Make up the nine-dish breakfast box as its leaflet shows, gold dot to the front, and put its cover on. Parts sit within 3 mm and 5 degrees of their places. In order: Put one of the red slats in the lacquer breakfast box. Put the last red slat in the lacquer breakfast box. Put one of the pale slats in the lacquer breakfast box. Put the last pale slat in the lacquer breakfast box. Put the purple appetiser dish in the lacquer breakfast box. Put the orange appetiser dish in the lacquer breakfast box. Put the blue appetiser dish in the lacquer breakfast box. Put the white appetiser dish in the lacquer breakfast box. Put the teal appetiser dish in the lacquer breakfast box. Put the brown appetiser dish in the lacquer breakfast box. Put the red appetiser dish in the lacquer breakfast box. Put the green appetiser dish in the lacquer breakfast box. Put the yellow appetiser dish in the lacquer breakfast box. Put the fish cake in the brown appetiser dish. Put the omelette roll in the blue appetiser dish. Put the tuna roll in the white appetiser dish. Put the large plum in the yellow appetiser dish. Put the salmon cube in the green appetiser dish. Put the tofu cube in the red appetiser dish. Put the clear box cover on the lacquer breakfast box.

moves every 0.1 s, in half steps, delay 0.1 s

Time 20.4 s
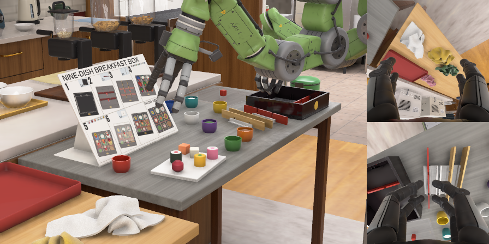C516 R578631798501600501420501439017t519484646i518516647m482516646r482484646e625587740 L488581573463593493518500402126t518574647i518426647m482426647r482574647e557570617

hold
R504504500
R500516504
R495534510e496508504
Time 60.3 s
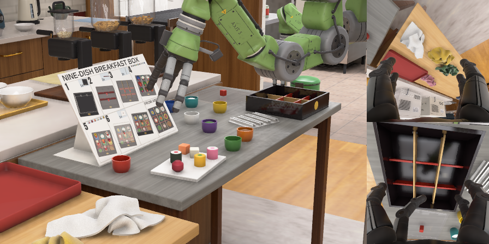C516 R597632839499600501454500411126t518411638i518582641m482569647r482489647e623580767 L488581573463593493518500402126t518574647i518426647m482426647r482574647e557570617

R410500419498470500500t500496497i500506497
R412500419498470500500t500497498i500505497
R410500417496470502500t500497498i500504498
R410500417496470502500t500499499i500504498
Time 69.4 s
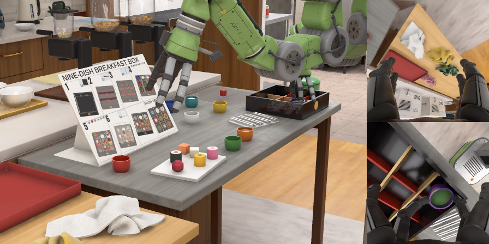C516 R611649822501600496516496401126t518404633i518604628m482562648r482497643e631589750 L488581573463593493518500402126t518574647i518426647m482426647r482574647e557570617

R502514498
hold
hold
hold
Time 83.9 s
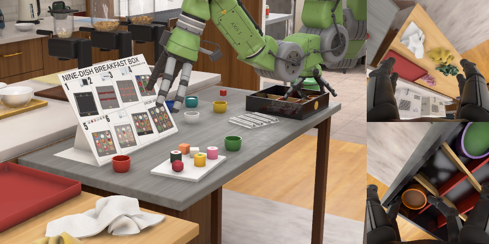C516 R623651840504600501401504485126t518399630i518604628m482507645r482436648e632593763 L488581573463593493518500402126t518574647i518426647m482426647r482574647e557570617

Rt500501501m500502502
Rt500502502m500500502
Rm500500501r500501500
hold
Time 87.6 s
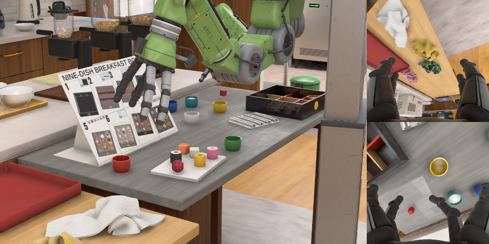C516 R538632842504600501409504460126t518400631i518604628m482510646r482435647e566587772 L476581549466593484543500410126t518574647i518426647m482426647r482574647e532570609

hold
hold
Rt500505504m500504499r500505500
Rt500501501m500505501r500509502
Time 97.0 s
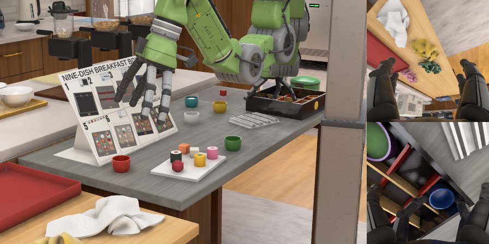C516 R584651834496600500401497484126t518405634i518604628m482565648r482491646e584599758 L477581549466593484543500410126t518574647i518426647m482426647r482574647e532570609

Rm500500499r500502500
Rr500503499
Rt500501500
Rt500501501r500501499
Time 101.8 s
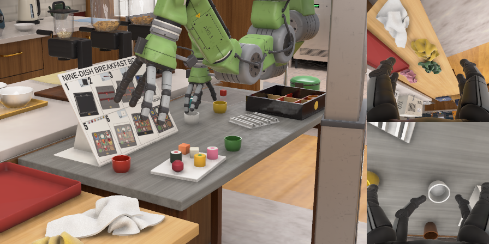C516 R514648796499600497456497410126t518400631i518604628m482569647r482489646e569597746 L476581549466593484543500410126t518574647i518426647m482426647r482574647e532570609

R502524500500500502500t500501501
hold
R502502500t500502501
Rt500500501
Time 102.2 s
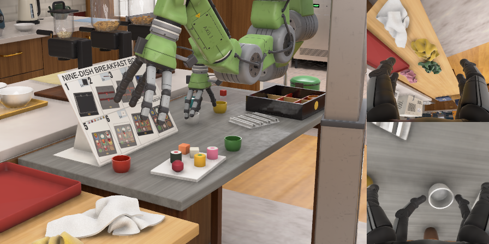C516 R513652796499600497456497410126t518401632i518604628m482569647r482489646e570599745 L476581549466593484543500410126t518574647i518426647m482426647r482574647e532570609

hold
Rt500507505m500498500r500508497
Rt500501500m500492502
Rt500495496m500492502
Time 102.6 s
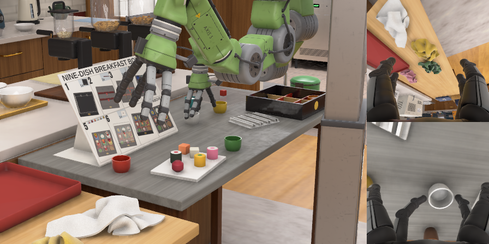C516 R513652796499600497456497410126t518406635i518604628m482567647r482494645e570599745 L476581549466593484543500410126t518574647i518426647m482426647r482574647e532570609

Rt500495496m500492502r500504498
Rt500497498m500495501r500503499
Rt500498498m500493501r500505498
Rt500498498r500507497
Rt500498498
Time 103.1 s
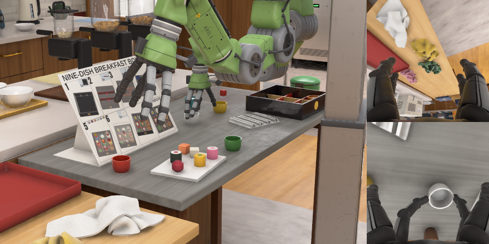C516 R513652796499600497456497410126t518399631i518604628m482562648r482495644e570599745 L476581549466593484543500410126t518574647i518426647m482426647r482574647e532570609

Rr500507496
Rr500507496
Rt500501500
hold
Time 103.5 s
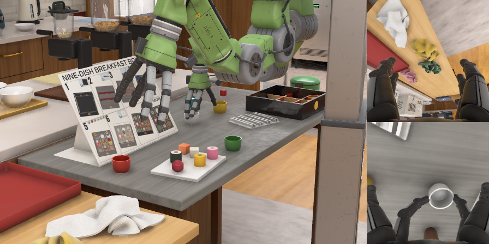C516 R513652796499600497456497410126t518398629i518604628m482562648r482497643e570599745 L476581549466593484543500410126t518574647i518426647m482426647r482574647e532570609

hold
R504482500
R504462500
R502442502
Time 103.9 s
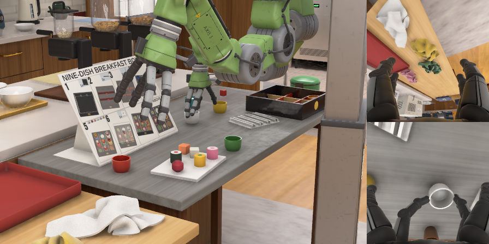C516 R514649796498600497456497410126t518399629i518604628m482562648r482497643e570598745 L476581549466593484543500410126t518574647i518426647m482426647r482574647e532570609

R506426504500504500500
R521422517500518500500
R542432536498534500500
R565460555498554500500
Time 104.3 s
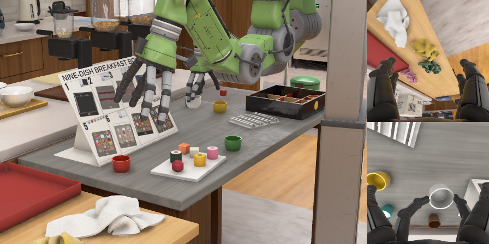C516 R516635798498600498448497414126t518399629i518604628m482562648r482497643e569595746 L476581549466593484543500410126t518574647i518426647m482426647r482574647e532570609

R581484568498568500500e515490519
R586498575498574500500e515496521
R584500574500574498500e513498525
R582502570500574498500
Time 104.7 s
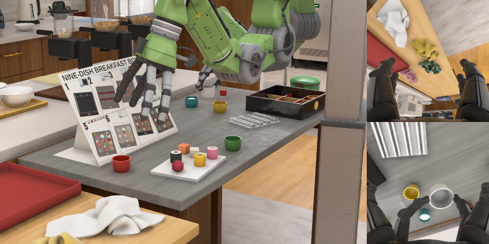C516 R533632812496600498414495449126t518399629i518604628m482562648r482497643e572592750 L476581549466593484543500410126t518574647i518426647m482426647r482574647e532570609

R581498568502574498500
R585498564502574498500
R587498561500574500500
R587498555500574500500
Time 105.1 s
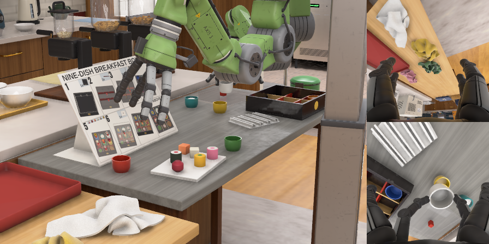C516 R550632827496600500400496502126t518399629i518604628m482562648r482497643e575593756 L476581549466593484543500410126t518574647i518426647m482426647r482574647e532570609

R587498553502574498500
R587498555502574498500
R585498556502574500500
R585500560500574500500
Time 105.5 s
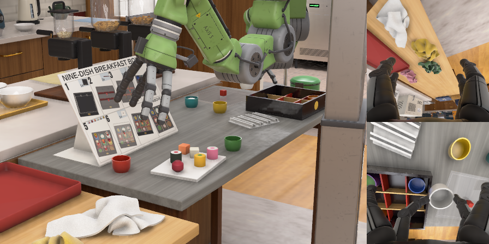C516 R571632840497600502420496560126t518399629i518604628m482562648r482497643e580593766 L476581549466593484543500410126t518574647i518426647m482426647r482574647e532570609

R583498562500572498500
R581498564502572498500
R577498564502568498500
R567498558502560500500
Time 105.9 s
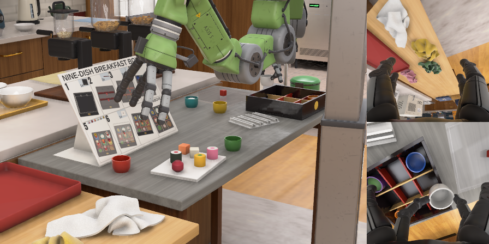C516 R586632852498600502456497590126t518399629i518604628m482562648r482497643e584591775 L476581549466593484543500410126t518574647i518426647m482426647r482574647e532570609

R554502547502548500500
R533512528502528500500
R513520511502512498500
R502514500
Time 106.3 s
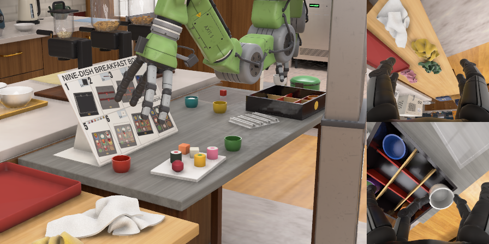C516 R596635861499600502485498599126t518399629i518604628m482562648r482497643e588587784 L477581549466593484543500410126t518574647i518426647m482426647r482574647e532570609

hold
R498498498
R500498498502500500500
hold
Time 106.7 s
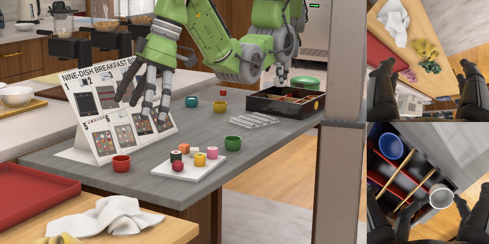C516 R596635861500600503485497599126t518399629i518604628m482562648r482497643e588587784 L476581549466593484543500410126t518574647i518426647m482426647r482574647e532570609

hold
R500520500
R500540498
R500556498
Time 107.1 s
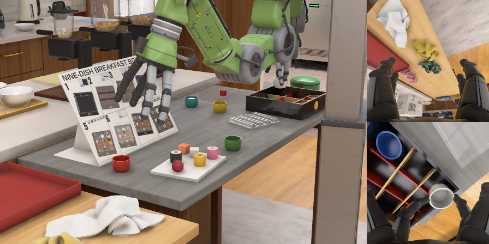C516 R596640861500600503485497599126t518399629i518604628m482562648r482497643e588588783 L477581549466593484543500410126t518574647i518426647m482426647r482574647e532570609

R502558500
R502550498
R500534498
R500516498
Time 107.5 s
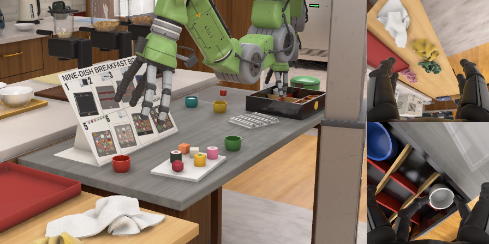C516 R596650861500600503485497599126t518399629i518604628m482562648r482497643e588590782 L477581549466593484543500410126t518574647i518426647m482426647r482574647e532570609

hold
hold
hold
Rt500506505m500502500r500494503
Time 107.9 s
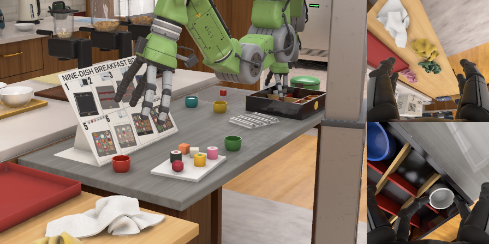C516 R596651861500600504485496599126t518399629i518604628m482563648r482497643e588590782 L477581549466593484543500410126t518574647i518426647m482426647r482574647e532570609

Rt500504503m500503500r500492503
Rt500502502r500492503
Rt500501501r500495502
Rr500500501
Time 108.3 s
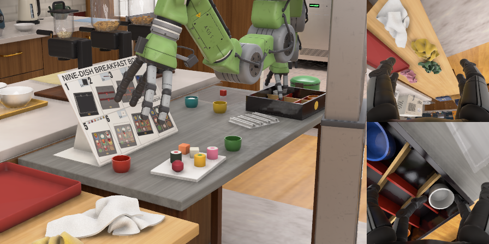C516 R596651861500600504485496599126t518402632i518604628m482565648r482490646e588590782 L477581549466593484543500410126t518574647i518426647m482426647r482574647e532570609

Rm500499500r500502500
Rr500503499
hold
Rm500501499r500500501
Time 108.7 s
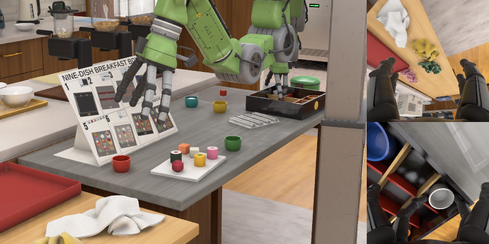C516 R596651861500600504485496599126t518403633i518604628m482564648r482492645e588590782 L477581549466593484543500410126t518574647i518426647m482426647r482574647e532570609

Rr500499501
Rr500498501
Rm500502499
R502496500m500503498
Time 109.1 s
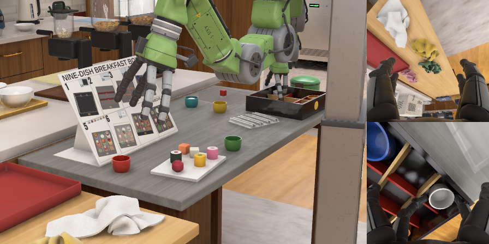C516 R596651861500600504485496599126t518403633i518604628m482565647r482491646e588590782 L477581549466593484543500410126t518574647i518426647m482426647r482574647e532570609

R502486500m500503498
R502472500m500504498
R502460498m500504499
R502454498m500503500
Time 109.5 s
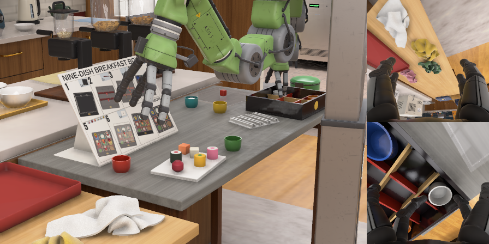C516 R596647861500600504485496599126t518403633i518604628m482566646r482491646e588590782 L477581549466593484543500410126t518574647i518426647m482426647r482574647e532570609

R502460500m500500501
R500472500
R500484500
hold
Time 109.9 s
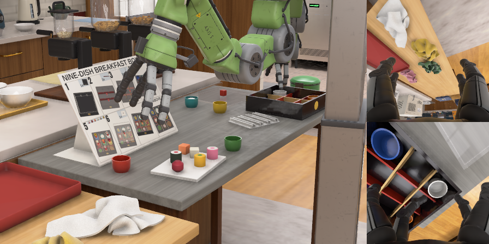C516 R596640861500600504485496599126t518403633i518604628m482567647r482491646e588588783 L477581549466593484543500410126t518574647i518426647m482426647r482574647e532570609

hold
R500482498t500521512i500470518m500498500r500482501
R496464498500496500500t500532514i500462519m500492500r500474500
R472458495500478500500t500533511i500462516m500489500r500476500
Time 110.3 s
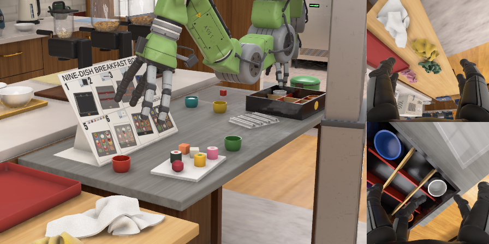C516 R595636861500600504484496599126t518420643i518583641m482564647r482479647e588588783 L477581549466593484543500410126t518574647i518426647m482426647r482574647e532570609

R442468491498456500500t500521504i500477506m500489500
R412480489498434500500t500512500i500485501m500489499
R390492488498420500500t500508500i500488500m500489500
R383500486498414500500t500509500i500489500m500488500
